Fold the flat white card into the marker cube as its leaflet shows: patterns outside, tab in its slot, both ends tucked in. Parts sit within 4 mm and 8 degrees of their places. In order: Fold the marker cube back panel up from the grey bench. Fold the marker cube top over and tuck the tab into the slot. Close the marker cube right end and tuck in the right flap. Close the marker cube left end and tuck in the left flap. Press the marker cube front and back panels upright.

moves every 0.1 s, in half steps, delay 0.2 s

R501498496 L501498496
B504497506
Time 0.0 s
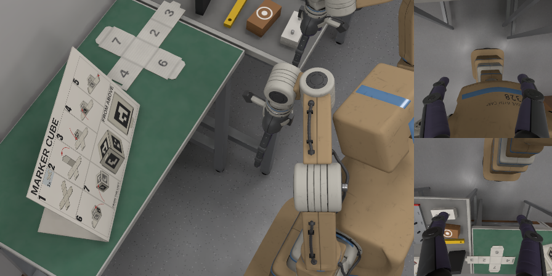C563 R565827489500600500449500414126t500426646i500574647e620764489 L537819416500600500550500586126t500575646i500426647e550760359

B513489520
B523481537
B531475549
B534473551
B528477543
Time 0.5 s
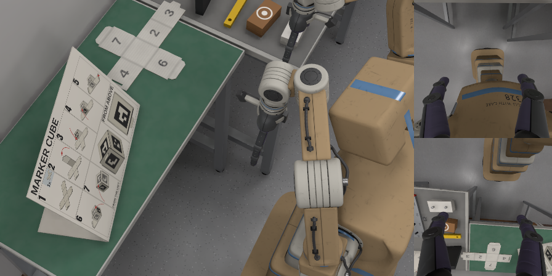C563 R555827493500600500456500410126t500426646i500574647e612764496 L533819418500600500544500590126t500575646i500426647e550760363

B517486528
hold
hold
hold
hold
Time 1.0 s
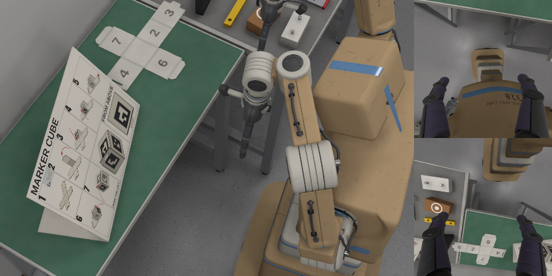C563 R540827499500600500465500406126t500426646i500574647e595764509 L526819422500600500534500594126t500575646i500426647e549760368

hold
R500498500
hold
hold
hold
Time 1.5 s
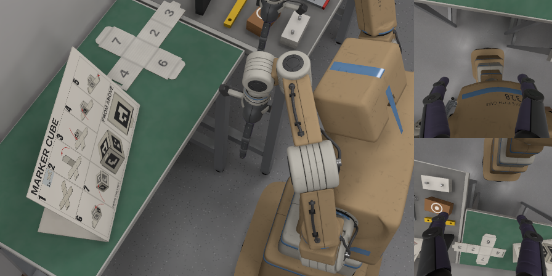C563 R540827499500600500465500406126t500426646i500574647e594764510 L525819423500600500534500594126t500575646i500426647e549760370

hold
R475508505500496506500e493502502
R448522513500490513500e482510509
R420534521502484520500e464522527
R401542528503482524500
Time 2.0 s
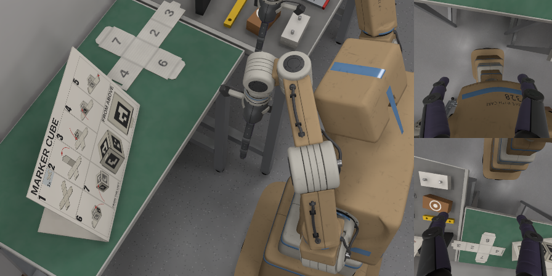C563 R536828500497600500467499405126t500426646i500574647e594764510 L526819423500600500534500594126t500575646i500426647e549760369

R390546530502480528500
R390546530502480528500
R387546532501480530500e443558541
R389546532501480530500
R391548533503480530500
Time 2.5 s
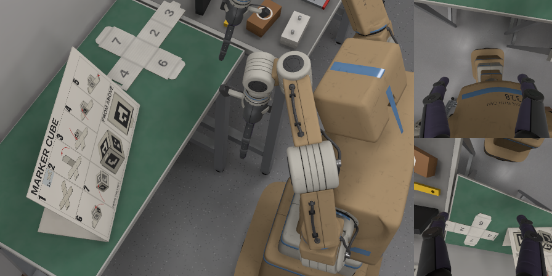C563 R509840508478598499485496401126t500426646i500574647e582772516 L526819423500600500534500594126t500575646i500426647e549760369

R387548533503480530500
R385548531503480530500
R389546532504480528500
R391546535504480528500
R387548533503480530500
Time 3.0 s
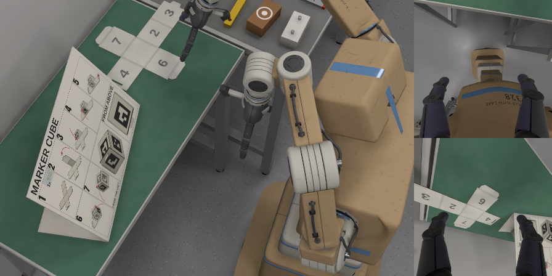C563 R479854516456590494504495400126t500426646i500574647e568787522 L526819423500600500534500594126t500575646i500426647e549760369

R389548534501480530500
R393548533502482528500
R433550521502488520500
R474550504503496511500
R496544501
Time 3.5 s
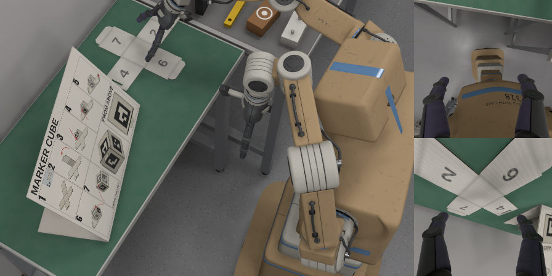C563 R450867525440579485523499403126t500426646i500574647e551809517 L525819423500600500534500594126t500575646i500426647e549760369

R503534499
R503520497
hold
hold
hold
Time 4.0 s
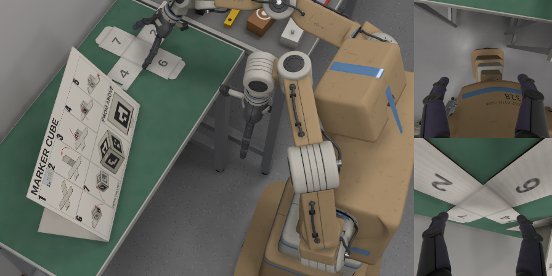C563 R448876525438577485523500403126t500426646i500574647e549817517 L526819423500600500534500594126t500575646i500426647e549760369

hold
hold
R506494495
R508492494
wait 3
R504500495
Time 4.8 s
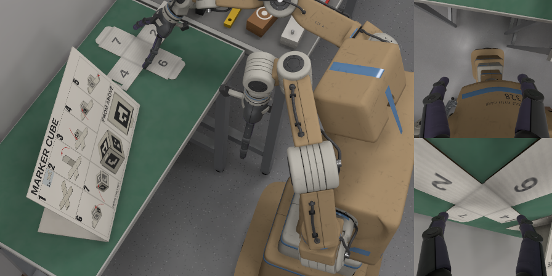C563 R449875525437577485523500403126t500426646i500574647e549816518 L526819423500600500534500594126t500575646i500426647e549760369

R504504495
R503506497
R503508497
R505508497
R505508497
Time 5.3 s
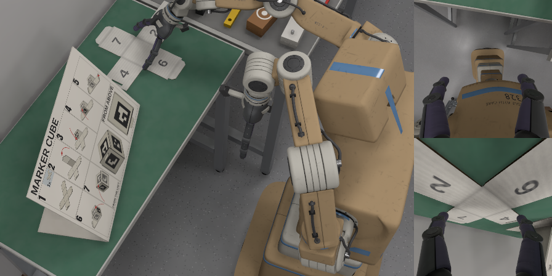C563 R449877525438577485523500403126t500426646i500574647e549817518 L526819423500600500534500594126t500575646i500426647e549760369

R503506497
R503506497
R503504497
R503504497
R504504495
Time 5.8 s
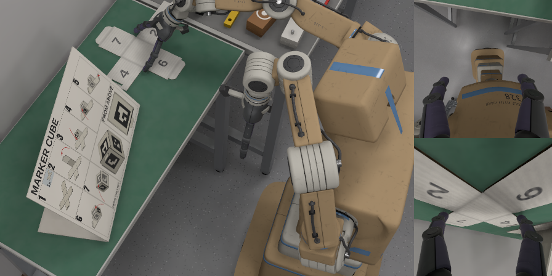C563 R449880525438577485523500403126t500426646i500574647e549819518 L526819423500600500534500594126t500575646i500426647e549760369

R505504497
R505502497
R503502497
R503504497
R503496497
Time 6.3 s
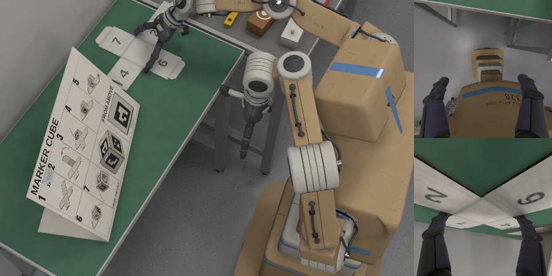C563 R449881525437577485523500403126t500425646i500574647e549819519 L526819423500600500534500594126t500575646i500426647e549760369

hold
hold
hold
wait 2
R503498497t500502500i500498500
R503500497498500499500t500504501i500494502
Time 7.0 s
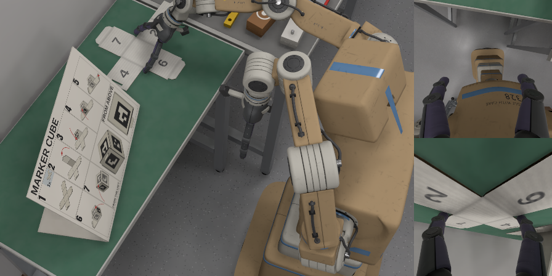C563 R449881525438577485523500403126t500425646i500574647e549820518 L526819423500600500534500594126t500575646i500426647e549760369

R508500494t500508503i500488504
R516500490t500511503i500484504
R526502485t500511503
R533504481
R543504478t500506501i500492501e530490539
R548506473t500503500i500498500
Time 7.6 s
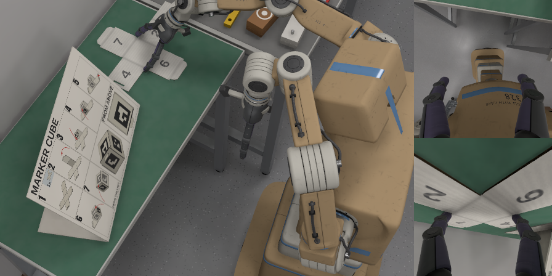C563 R451881524437576485523500403115t500432648i500563649e551817521 L526819423500600500534500594126t500575646i500426647e549760369

R554506469t500500499i500504499
R560506462i500505498
R564506457t500498500i500508498
R564504455t500498500i500508498
R563504455t500503500i500503499
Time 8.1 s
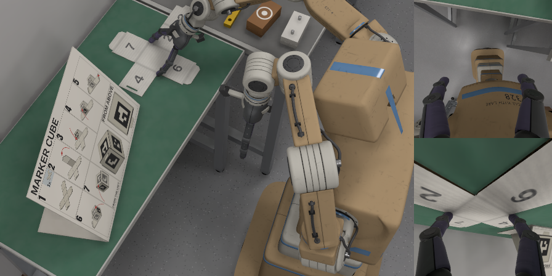C563 R462881517437576485522499403109t500433647i500559650e561813532 L526819423500600500534500594126t500575646i500426647e549760369

R559504452499500497500t500504500i500500499
R559502447i500499499
R555502446t500497500i500507499e513490506
R553502443t500496500i500509499e506486500
R540502452t500497500i500507499
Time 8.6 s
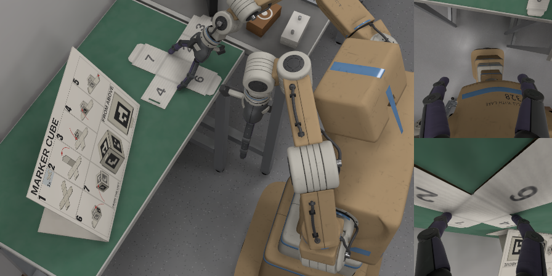C563 R477881506437576485522500403115t500432646i500564648e570811539 L526819423500600500534500594126t500575646i500426647e549760369

R524502472499500497500t500499500i500502499
Rt500502501i500499500
R503500497
R501496498500500500500t500504502
Rt500505502
